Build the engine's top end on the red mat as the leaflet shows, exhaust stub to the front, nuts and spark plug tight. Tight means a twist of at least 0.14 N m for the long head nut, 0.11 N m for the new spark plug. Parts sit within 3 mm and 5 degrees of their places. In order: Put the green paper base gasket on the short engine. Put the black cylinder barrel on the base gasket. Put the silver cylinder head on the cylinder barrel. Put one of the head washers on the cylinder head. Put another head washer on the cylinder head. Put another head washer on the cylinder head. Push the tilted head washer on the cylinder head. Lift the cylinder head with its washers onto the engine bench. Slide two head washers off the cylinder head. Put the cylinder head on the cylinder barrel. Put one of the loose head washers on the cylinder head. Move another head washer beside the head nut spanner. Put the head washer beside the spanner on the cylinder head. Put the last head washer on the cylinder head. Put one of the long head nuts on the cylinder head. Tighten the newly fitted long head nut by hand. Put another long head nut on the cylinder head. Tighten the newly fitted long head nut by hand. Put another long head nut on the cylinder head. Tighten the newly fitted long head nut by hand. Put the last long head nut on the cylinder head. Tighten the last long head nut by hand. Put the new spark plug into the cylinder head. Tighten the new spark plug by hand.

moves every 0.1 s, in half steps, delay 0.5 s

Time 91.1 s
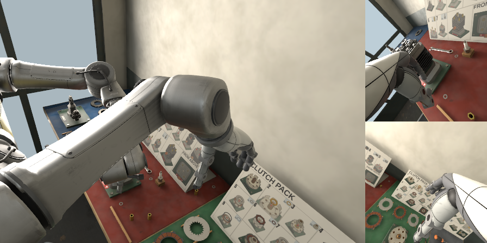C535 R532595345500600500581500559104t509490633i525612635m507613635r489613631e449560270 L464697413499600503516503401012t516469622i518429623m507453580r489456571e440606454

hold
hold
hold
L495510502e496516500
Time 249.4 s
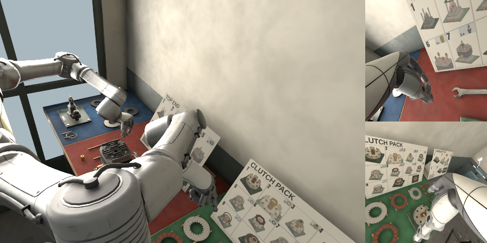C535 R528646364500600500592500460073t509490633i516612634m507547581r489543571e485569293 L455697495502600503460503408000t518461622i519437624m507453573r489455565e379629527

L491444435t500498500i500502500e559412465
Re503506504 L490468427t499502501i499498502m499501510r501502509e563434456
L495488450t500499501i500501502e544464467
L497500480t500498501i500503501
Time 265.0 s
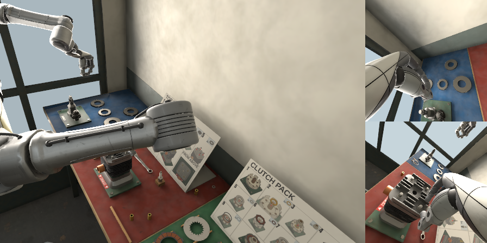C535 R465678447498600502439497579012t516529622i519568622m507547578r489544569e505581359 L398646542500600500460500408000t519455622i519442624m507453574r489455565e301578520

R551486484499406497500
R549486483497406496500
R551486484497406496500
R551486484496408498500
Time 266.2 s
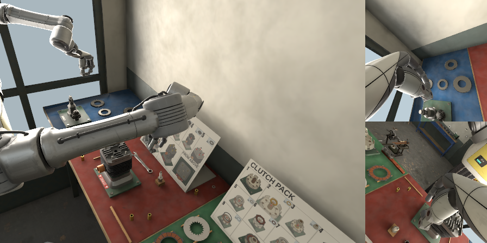C535 R498667437498600501452500412012t516530622i518571624m507547580r490544571e499587383 L398646542500600500460500408000t519455621i520442623m507453574r489455565e301578520

R570520496499408497500
R570520496499408497500e504480475
R568520495500406496500
R568518495500406496500
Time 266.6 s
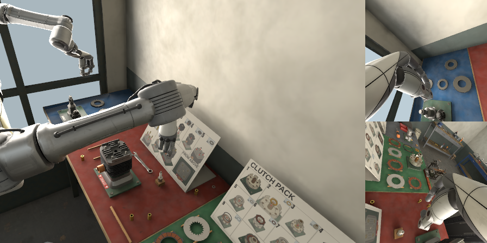C535 R510667435499600500517500401012t516530622i518571624m507547580r490544571e497581384 L397646542500600500460500408000t519455622i520442623m507453574r489455565e301578520

R568520495501406498500
R571522494501408498500
R572524492502408496500
R571524494504408497500
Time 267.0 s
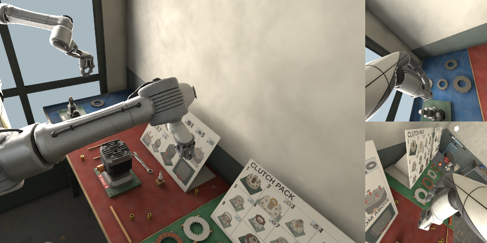C535 R525672435500600499574499433012t516530622i518571624m507547580r490544571e499577379 L398646542500600500460500408000t519455622i520442623m507453574r489455565e301578520

R572534501503408499500e521534434
R574550509503414499500
R571574524504434497500
R566594534505458498500
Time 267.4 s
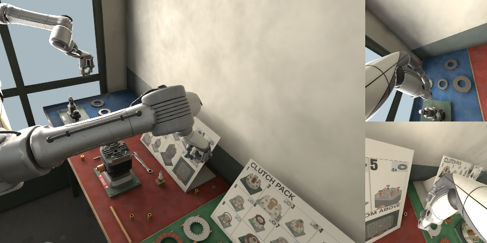C535 R540676435501600498600499492012t516530622i518571624m507547580r490544571e503578365 L398646542500600500460500408000t519455622i520442623m507453574r489455565e301578520

R552602538505476498500
R541598533505484498500
R523582521
R510566507504496497500
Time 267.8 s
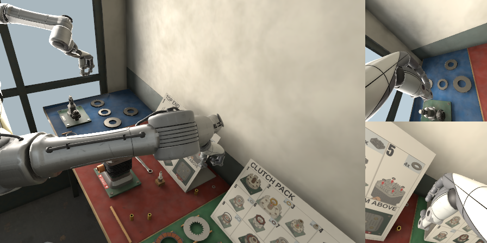C535 R553684436501600498590499544012t516530622i518571624m507547580r490544571e506584357 L397646542500600500460500408000t519455622i520442623m507453574r489455565e300578520

R502546501
R499532497
R499516497
hold
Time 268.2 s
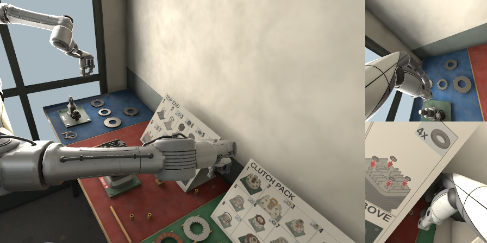C535 R563704444501600500581500559012t516530622i518571624m507547580r490544571e508606362 L398646542500600500460500408000t519455622i520442623m507453574r489455565e300578520

hold
hold
hold
hold
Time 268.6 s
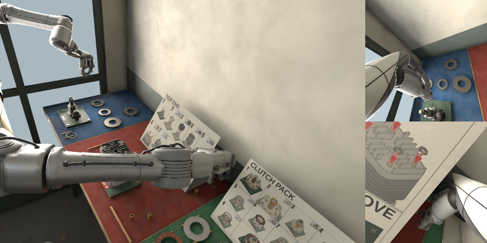C535 R564713444502600501580498559012t516530622i518571624m507547580r490544571e507617365 L398646542500600500460500408000t519455622i520442623m507453574r489455565e300578520

R496498498
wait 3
R500500491
R507502483
R511504479
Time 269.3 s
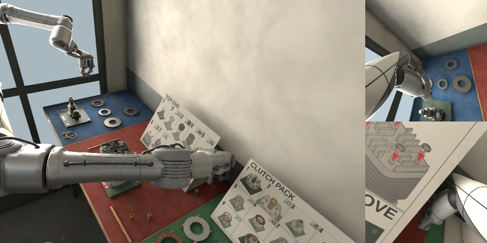C535 R564714445502600501580498559012t516530622i518571624m507547580r490544571e507617365 L398646542500600500460500408000t519455622i520442623m507453574r489455565e300578520

R511506479
R506504485
hold
hold
R495504502
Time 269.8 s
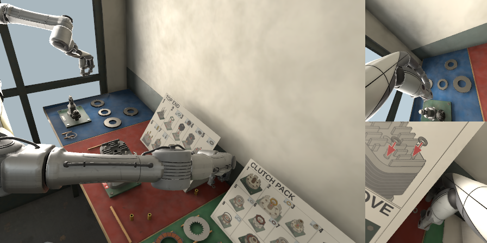C535 R565714443502600501580498559012t516530622i518571624m507547580r490544571e507618363 L398646542500600500460500408000t519455622i520442623m507453574r489455565e300578520

R493512505
R490524511
R489528512
R490530511
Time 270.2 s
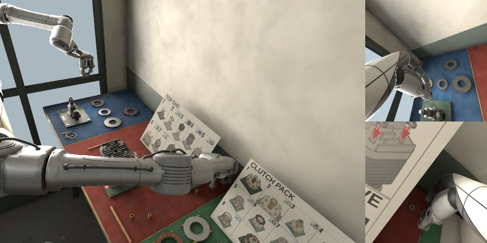C535 R566715441502600501580498559012t516530622i518571624m507547580r490544571e507619362 L398646542500600500460500408000t519455622i520442623m507453574r489455565e300578520

R493524505
R495518502
R496514498
R497510496
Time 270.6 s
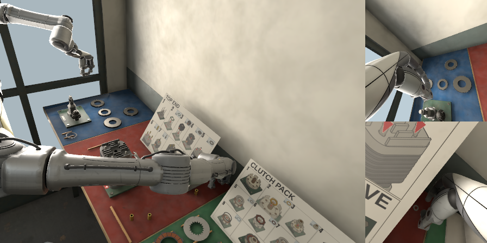C535 R565720443502600501580498559012t516530622i518571624m507547580r490544571e506623365 L398646542500600500460500408000t519455622i520442623m507453574r489455565e300578520

R497506496
hold
hold
Rt500504500i500497500
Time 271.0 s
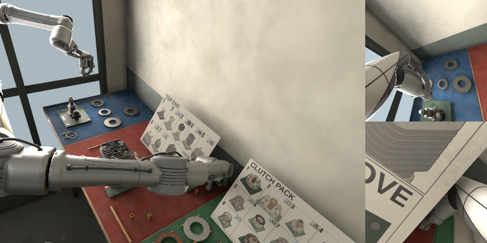C535 R564724445502600501580498559012t516530622i518571624m507547580r490544571e505627367 L398646542500600500460500408000t519455622i520442623m507453574r489455565e300578520

Rt501505500i501495500
Rt501505500
Rt501505500i501495500
Rt501505500i500495500
Rt501505500
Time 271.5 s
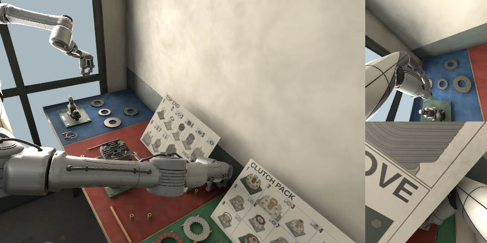C535 R565725445502600501580498559012t516530622i518571624m507547580r490544571e505628367 L397646542500600500460500408000t519455622i520442623m507453574r489455565e300578520

Rt501505500i500496500
Rt500502500i500498500
Rt500503499i500497499r500500499
Rt500505498i501495498m500500497r500500497
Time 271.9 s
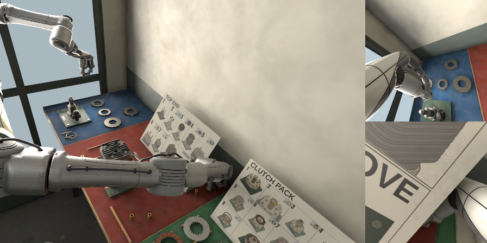C535 R565725445502600501580498559002t518537622i519565623m507547580r490544571e505628367 L398646542500600500460500408000t519455622i520442623m507453574r489455565e300578520

R497498496t500505498
R497494496t501506498i501494498m500500496r500500497
R498490495t501505498i501495498m500500497r500500497
R499482493t500504499i500496499m500500497r500500497
